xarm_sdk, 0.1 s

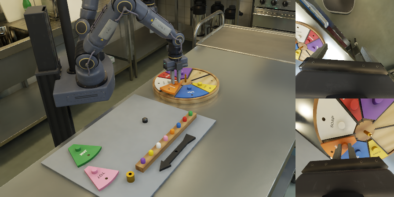R 472 -249 916, 0 0 -100, 97 23 0, 20. L 413 113 1078, 0 0 -100, 0 100 0, 110. Base. Camera 147 -1597 1666, 11 85 -52, 98 -17 -6
right.set_servo_cartesian([472.2, -248.6, 916.2, 180.0, 0.1, 103.1])
right.set_gripper_position(155)
left.set_servo_cartesian([413.3, 113.5, 1078.0, 179.9, -0.1, -180.0])
left.set_gripper_position(850)
base.move(0.0, 0.0, 0.0)

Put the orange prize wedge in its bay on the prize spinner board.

right.set_servo_cartesian([471.4, -249.0, 912.0, 179.9, 0.1, 103.1])
right.set_gripper_position(3)
left.set_servo_cartesian([413.3, 113.6, 1078.0, 179.9, 0.0, -180.0])
